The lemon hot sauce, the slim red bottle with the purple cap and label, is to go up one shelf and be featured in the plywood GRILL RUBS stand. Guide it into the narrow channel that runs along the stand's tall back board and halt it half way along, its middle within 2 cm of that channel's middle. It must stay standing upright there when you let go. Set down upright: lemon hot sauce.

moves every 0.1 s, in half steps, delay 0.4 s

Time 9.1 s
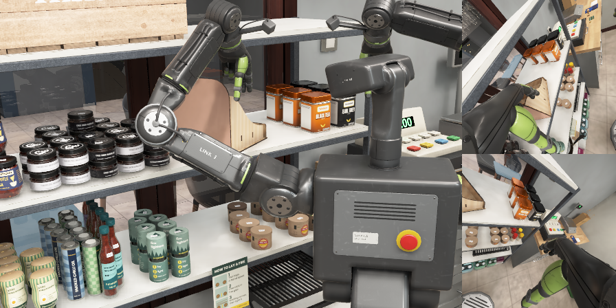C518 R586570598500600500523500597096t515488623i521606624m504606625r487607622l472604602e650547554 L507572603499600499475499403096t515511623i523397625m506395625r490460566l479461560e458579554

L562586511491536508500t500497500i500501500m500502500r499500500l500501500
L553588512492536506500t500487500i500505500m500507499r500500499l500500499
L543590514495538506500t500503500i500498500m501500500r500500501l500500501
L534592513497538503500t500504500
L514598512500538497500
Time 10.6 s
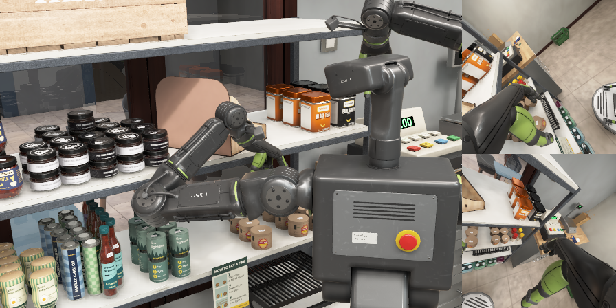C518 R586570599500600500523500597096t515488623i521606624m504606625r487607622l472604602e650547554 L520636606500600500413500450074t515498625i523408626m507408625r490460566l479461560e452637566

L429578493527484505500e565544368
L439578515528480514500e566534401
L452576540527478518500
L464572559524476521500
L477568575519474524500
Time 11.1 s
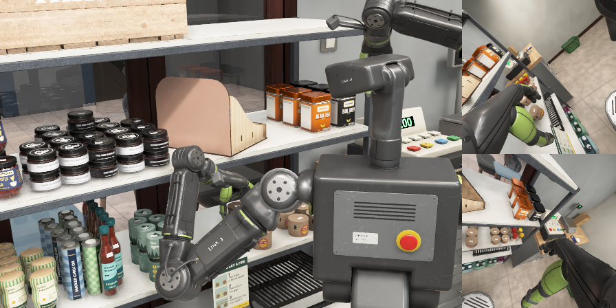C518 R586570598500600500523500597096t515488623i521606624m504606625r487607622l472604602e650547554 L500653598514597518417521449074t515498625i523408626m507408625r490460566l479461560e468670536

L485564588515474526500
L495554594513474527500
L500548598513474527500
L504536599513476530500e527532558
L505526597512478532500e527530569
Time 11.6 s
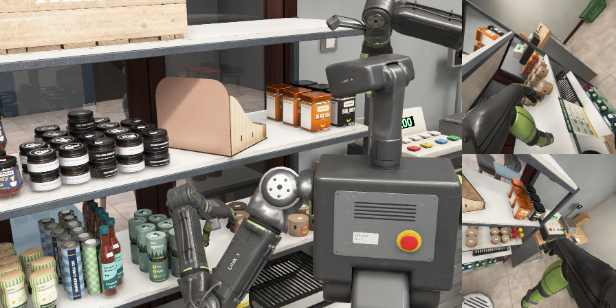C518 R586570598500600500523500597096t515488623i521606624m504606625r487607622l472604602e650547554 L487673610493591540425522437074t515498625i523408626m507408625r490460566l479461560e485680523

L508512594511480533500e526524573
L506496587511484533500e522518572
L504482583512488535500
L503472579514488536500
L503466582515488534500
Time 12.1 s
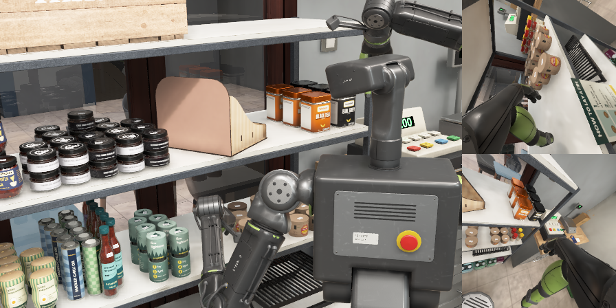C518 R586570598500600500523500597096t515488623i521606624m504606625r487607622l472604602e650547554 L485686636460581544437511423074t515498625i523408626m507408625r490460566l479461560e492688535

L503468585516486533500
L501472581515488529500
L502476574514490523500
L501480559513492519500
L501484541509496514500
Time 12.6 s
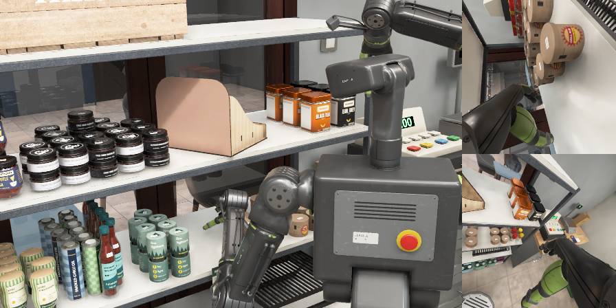C518 R586570598500600500523500597096t515488623i521606624m504606625r487607622l472604602e650547554 L484682658432559544446501416074t515498625i523408626m507408625r490460566l479461560e497691555

L500488524506498508500
hold
hold
hold
hold
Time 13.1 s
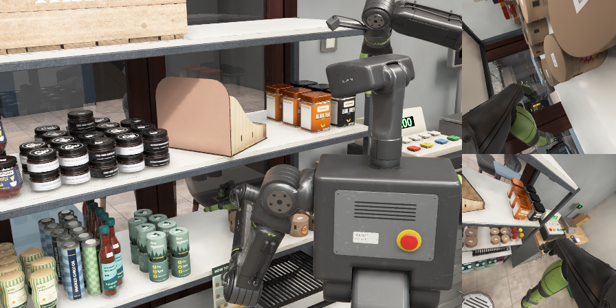C518 R586570599500600500523500597096t515488623i521606624m504606625r487607622l472604602e650547554 L483676676418539542454500411074t515498625i523408626m507408625r490460566l479461560e503690569

hold
L501496496
L501494496
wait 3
L488496487500490500500
L470494477500482500500
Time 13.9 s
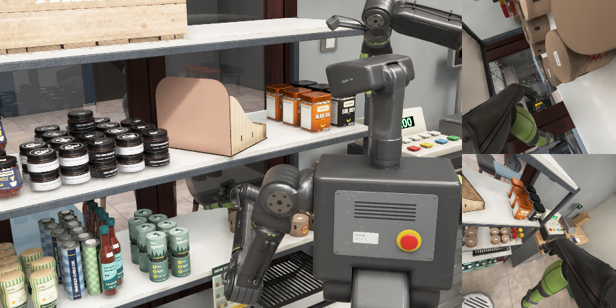C518 R586570599500600500523500597096t515488623i521606624m504606625r487607622l472604602e650547554 L483675677418538542454500411074t515498625i523408626m507408625r490460566l479461560e503690570

L464492471500476500500
L461492469500474500500e521506503
L460492470500474500500
L460492470499474502500
L460492470500474503500
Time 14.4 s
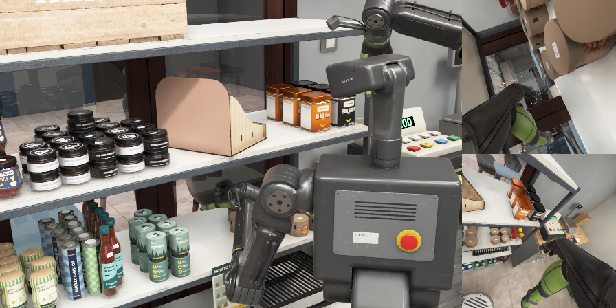C518 R586570599500600500523500597096t515488623i521606624m504606625r487607622l472604602e650547554 L478674673414538535462500407074t515498625i523408626m507408625r490460566l479461560e505691570

L463494473502478501500
L469494478500480500500
L476494482500484500500
L488496489
hold
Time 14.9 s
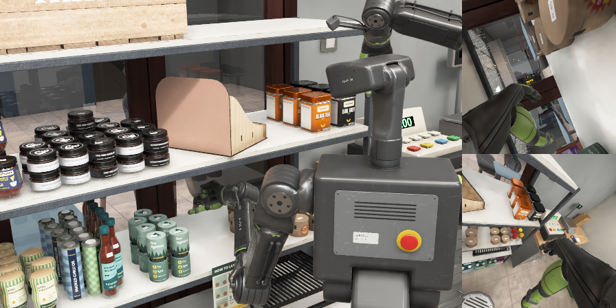C518 R586570599500600500523500597096t515488623i521606624m504606625r487607622l472604602e650547554 L467673665408537514485500401074t515498625i523408626m507408625r490460566l479461560e509692571

hold
L478496504500492500500t500497500i500503500m500504500
L451494513500482500500
L428494522497476497500t500497500i500503500
L413496527494472495500t500497500i500501500m500502500
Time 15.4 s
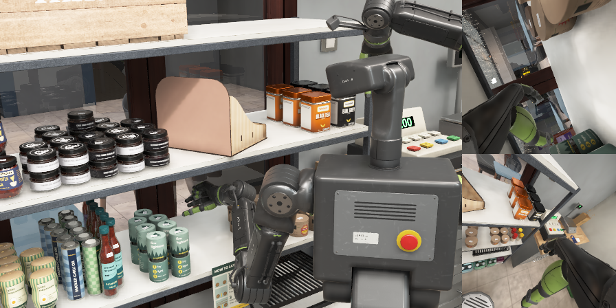C518 R586570599500600500523500597096t515488623i521606624m504606625r487607622l472604602e650547554 L463673662407538505494500400074t515498625i523408626m507408625r490460566l479461560e509691572

L401496531497468497500t501484499i500507500m500508499r500500498l500500498
L400496532501468498500t500495500i500502500m500504500r500500499l500500499
L399498531503472500500t501483498i500510499m500508499r500500497l500500498
L403500526503478503500t499508500i500497500m500495501r500500501l501500501
L413502520502486504500
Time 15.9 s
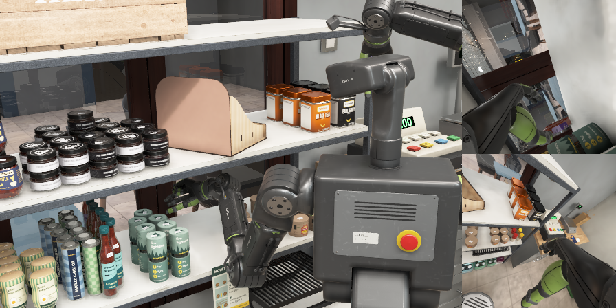C518 R586570599500600500523500597096t515488623i521606624m504606625r487607622l472604602e650547554 L445673667409540486514497401066t515494625i523411626m507413625r490460566l479461560e506686583

L429502515503492503500
L447500509m500498500
L464498505
L482496503502500501500
hold
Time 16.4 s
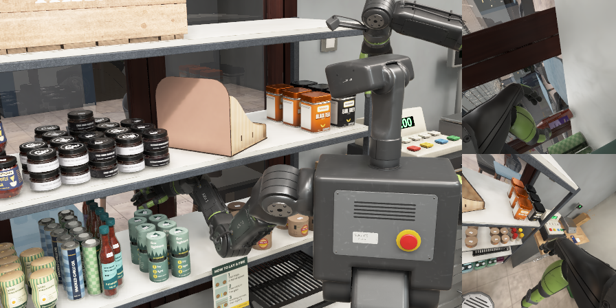C518 R586570599500600500523500597096t515488623i521606624m504606625r487607622l472604602e650547554 L419674673414539467536498407062t515491625i523413626m507413626r490460566l479461559e498672598

hold
hold
L503498497
hold
hold
hold
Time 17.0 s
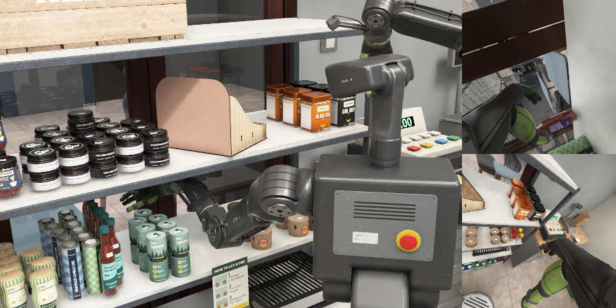C518 R586570599500600500523500597096t515488623i521606624m504606625r487607622l472604602e650547554 L412674675414539466537500407066t515493624i523412626m507413626r490460566l479461560e493666601

hold
L484496494500496500500t500496500i500503500m500504500
L461494490500492500500
L440490487502488501500t500497500i500503500
L429494484500488500500t500496500i500501500m500502500
L429496481500492500500t501488499i500505500m500506499r500500498l500500498
L435496477501496498500t500496500i500501500m500502500r500500499l500500499
L444498475t500504500m500499500r500500501l500500501
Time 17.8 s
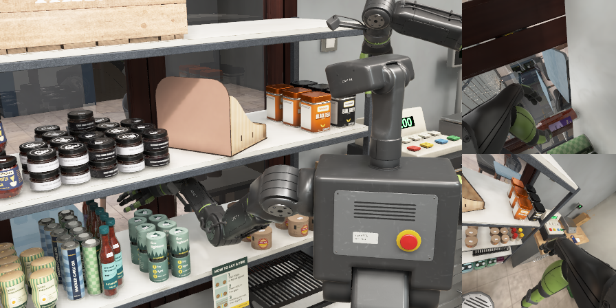C518 R586570599500600500523500597096t515488623i521606624m504606625r487607622l472604602e650547554 L408674674415539463540500408061t515491624i523415626m507415626r490460566l479461560e492664602

L453500475502502501500r500500501l500500501
L465502480t500505500m500498500
L473502482500502500500
L488498489
L498496493500502500500
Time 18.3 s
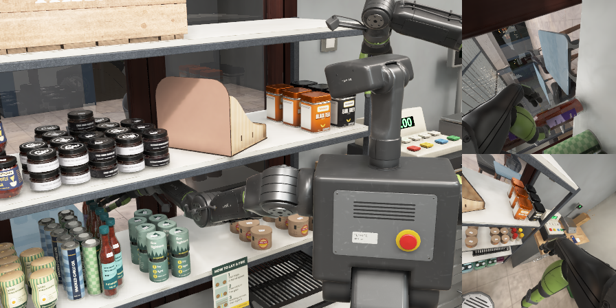C518 R586570599500600500523500597096t515488623i521606624m504606625r487607622l472604602e650547554 L390674669419539457546500411052t515485624i523417626m507419625r490460565l479461559e483651605

hold
hold
hold
L503496497
Lt500494500i500504500m500505500
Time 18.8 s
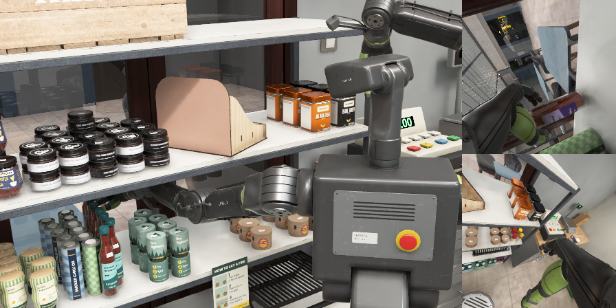C518 R586570599500600500523500597096t515488623i521606624m504606625r487607622l472604602e650547554 L384675666418539459545500410058t515490624i523417626m507417625r490460566l479461559e479649603

hold
Li500504500m500505500
Lt500496500i500505500m500505500
Lt500496500i500505500m500505500
Li500506500m500505500
Lt500496500i500506500m500505500
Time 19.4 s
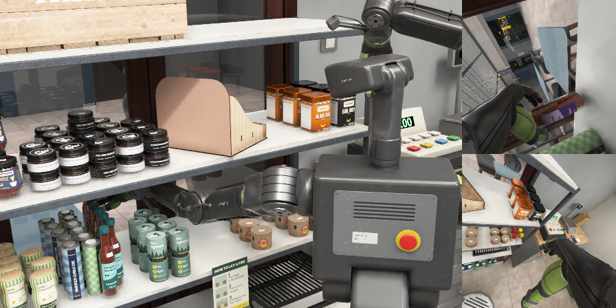C518 R586570599500600500523500597096t515488623i521606624m504606625r487607622l472604602e650547554 L384675666418539459544500410050t515486624i523420626m507421625r490460566l479461559e479649603

Lt500501500i500506500m500505500
Li500506500m500502500
Lt500494499i500503499m500503499
Lt501480496i500507498m500507497r500500498l500500498
Lt502470492i499511496m499512495r500500497
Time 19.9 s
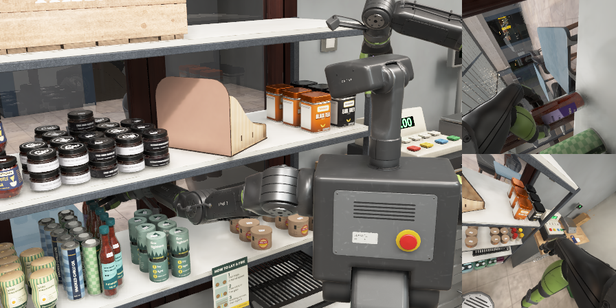C518 R586570599500600500523500597096t515488623i521606624m504606625r487607622l472604602e650547554 L384675666418539459544500410039t515481625i523427626m507428626r490460566l479461559e479649603

L504492495t503469491i499514496m499513495r500500497l501500497
L503488497t503469491i498515496m499515495r500500497
L504480498r500500497l501499498
L510472498t502470491r500500497l501499498
L511476499r500500497l500500498
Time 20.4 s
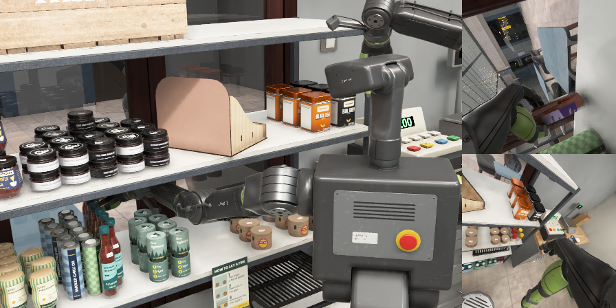C518 R586570599500600500523500597096t515488623i521606624m504606625r487607622l472604602e650547554 L384675666418539459544500410035t515480624i524430625m507430625r490460564l478461558e479649603

L508484497l500500498
L504490495t501470491r500499497l500500498
hold
Ll500499498
hold
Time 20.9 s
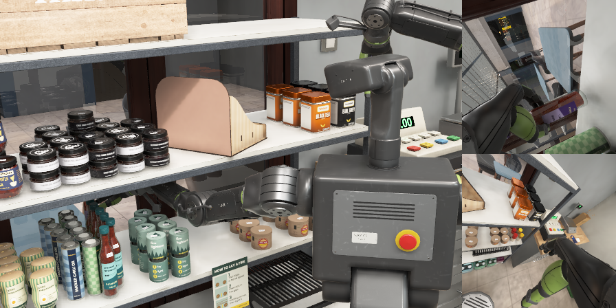C518 R586570599500600500523500597096t515488623i521606624m504606625r487607622l472604602e650547554 L385672667418539459544500410034t516479624i523430625m506430625r490460560l479460554e480650603

Lr499499499
L502490494
hold
Lr500498499l500499499
L503494497
hold
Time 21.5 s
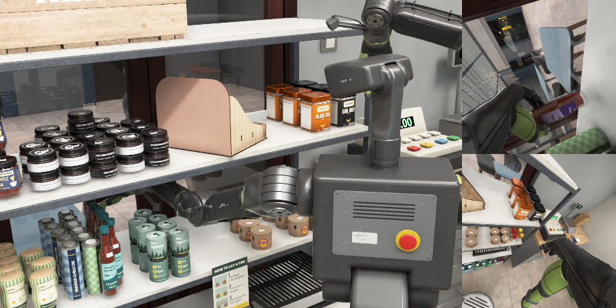C518 R586570599500600500523500597096t515488623i521606624m504606625r487607622l472604602e650547554 L385671667418539459544500410034t516479624i523430625m506430625r490459557l478459551e480650603

L507494498
L527492505500496500500
L550488512499494502500
L578488517499490502500
L595490516499488504500
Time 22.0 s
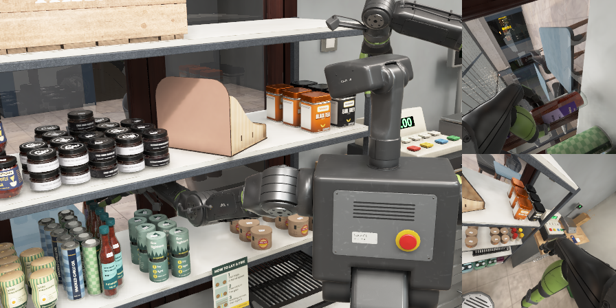C518 R586570599500600500523500597096t515488623i521606624m504606625r487607622l472604602e650547554 L385671667418539459544500410034t516479624i523430625m506430625r490457556l478458551e480650603

L606490513498488506500
L610492505499490507500t500470491
L612492494499492507500
L611490483499494507500e557554486
L609486470499496507500
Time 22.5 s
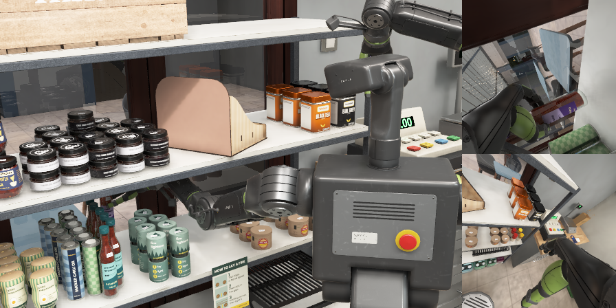C518 R586570599500600500523500597096t515488623i521606624m504606625r487607622l472604602e650547554 L400669670420538454550500413034t516479624i523430625m506430625r490457556l478458550e487655606

L606484460500496506500
L602482453500498506500
L599482448500498506500
L597482441500498506500
L595482440500500506500
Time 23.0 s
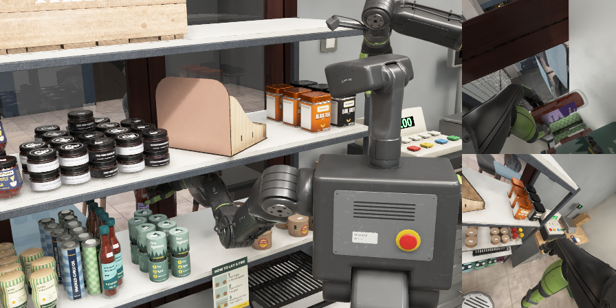C518 R586570599500600500523500597096t515488623i521606624m504606625r487607622l472604602e650547554 L429668668421533449555502416034t515479624i523430625m506430625r490457556l478458550e502669603

L594482438500502506500
L592482434501502508500
L589484432504504511500e506530447
L589486429504506514500e496528441
L586486426504510517500e503530433
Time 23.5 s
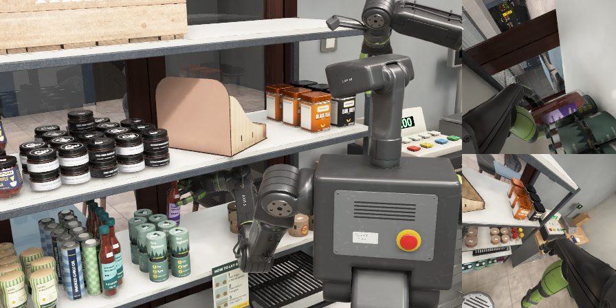C518 R586570599500600500523500597096t515488623i521606624m504606625r487607622l472604602e650547554 L455664655419530449555506416034t515479624i523430625m506430625r490457556l478458550e514682592

L584486422504512522500e508530427
L580478418503514527500e502526422
L574470418500514527500e497518428
L568458422496512526500
L564444426493506523500
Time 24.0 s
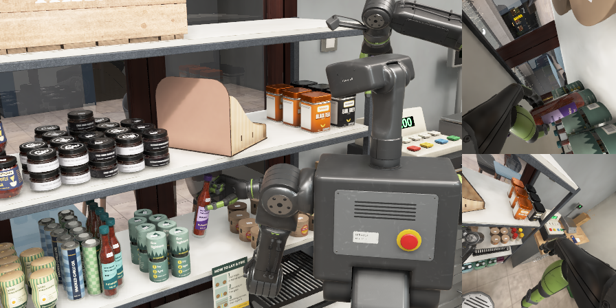C518 R586570599500600500523500597096t515488623i521606624m504606625r487607622l472604602e650547554 L479660637413523456548514413034t515479624i523430625m506430625r490457556l478458550e518691576

L561432436491500519500
L556422445491494513500
L551410457492488512500
L545400470494482510500e566484571
L537394485498476509500e567470593
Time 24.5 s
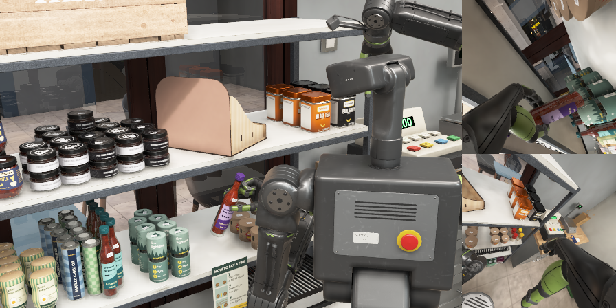C518 R586570598500600500523500597096t515488623i521606624m504606625r487607622l472604602e650547554 L498651617406503467533523408034t515479624i523430625m506430625r490457556l478458550e519696560

L528392498501472508500e548452616
L521390513503470505500e529434631
L517390526506468502500e528418626
L518396540507468498500e533406614
L522400551505468491500e517388611
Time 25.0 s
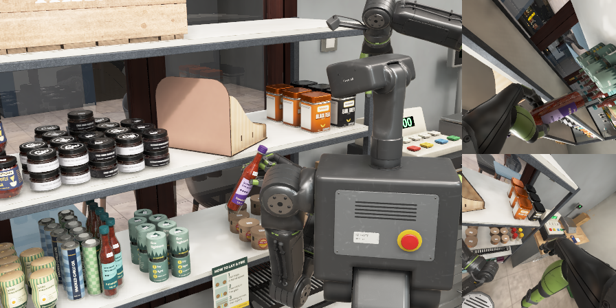C518 R586570598500600500523500597096t515488623i521606624m504606625r487607622l472604602e650546554 L510627606411493456542521412034t515479624i523430625m506430625r490457556l478458550e535692574

L527410561503472484500e518378598
L530420569501476477500e522370581
L535434576501482472500e530368560
L538440575502486467500e563370531
L537452567504494469500e594382502
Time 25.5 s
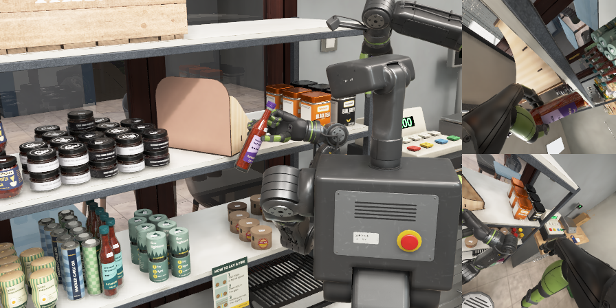C518 R586570599500600500523500597096t515488623i521606624m504606625r487607622l472604602e650547554 L517600614428496431566523429034t515479624i523430625m506430625r490457556l478458550e543669606

L538462554505500476500e597396481
L531472540506504484500e572414478
L523480528505506488500e547436480
L511490515e526462488
L503496503e510488495
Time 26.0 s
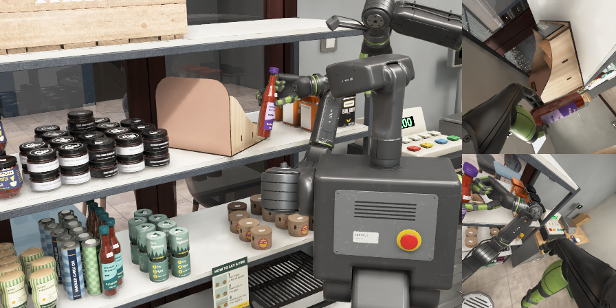C518 R586570599500600500523500597096t515488623i521606624m504606625r487607622l472604602e650547554 L526583634442514420581504442034t515479624i523430625m506430625r490457556l478458550e557634619

hold
hold
hold
hold
L498498496
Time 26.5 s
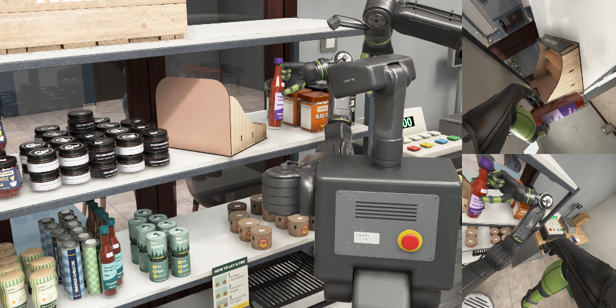C518 R586570598500600500523500597096t515488623i521606624m504606625r487607622l472604602e650546554 L531579641442522422580498440034t515479624i523430625m506430625r490457556l478458550e568619615

L498500496t503470491
hold
hold
L500498497
hold
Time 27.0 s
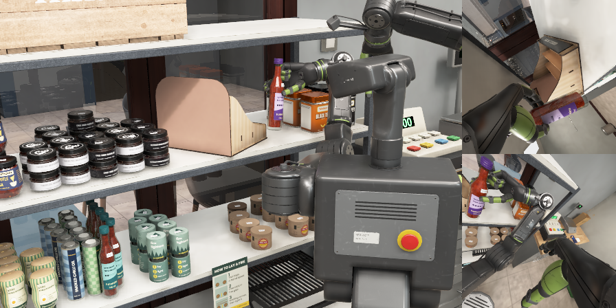C518 R586570599500600500523500597096t515488623i521606624m504606625r487607622l472604602e650547554 L531580641442522422580498440034t515479624i523430625m506430625r490457556l478458550e568620615

L499492502502504501500
L497480513502510504500e489490506
L495470524503518508500e480490511
L489466530505522510500e480490511
L485466529505524510500e481494513
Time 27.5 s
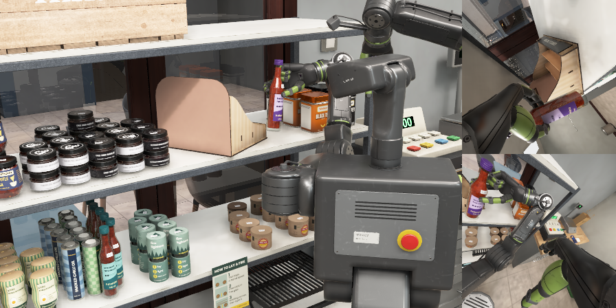C518 R586570599500600500523500597096t515488623i521606624m504606625r487607622l472604602e650547554 L531580641442522422580498440034t516479624i523430625m506430625r490457556l478458550e568620615

L478466526502524510500e478500513
Re499500502 L470468522502524510500e473506513
L461472517502524510500e461516517
L451478510501524508500e452526519
L438486501499522504500e443530519
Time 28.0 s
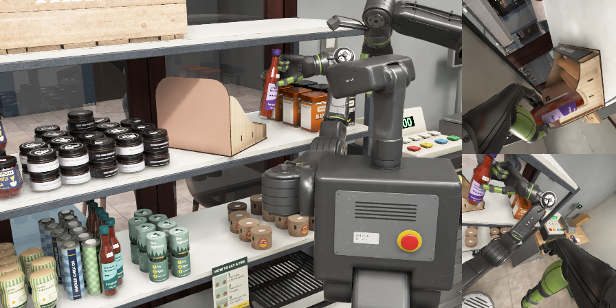C518 R586570599500600500523500597096t515488623i521606624m504606625r487607622l472604602e650547554 L527573649427520435567506426034t516479624i523430625m506430625r490457556l478458550e564618618

L430492492497520503500e439532518
L429496484497516500500e436528516
L433504479497514497500t501470491e445526511
L438506477497510497500
L442508476495510496500
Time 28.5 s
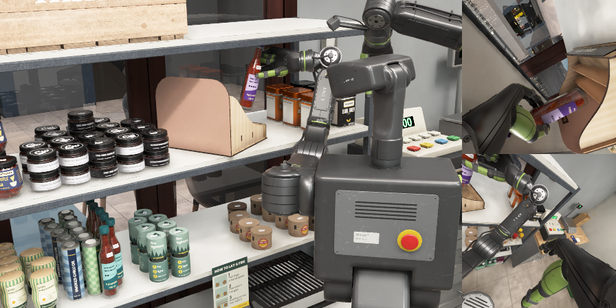C518 R586570599500600500523500597096t515488623i521606624m504606625r487607622l472604602e650547554 L514567654413514452549510414034t516479624i523430625m506430625r490457556l478458550e553623622

L444508475494510495500
L449510477495510493500
L450510478494512492500
L455512479494514492500
L460514481495514490500
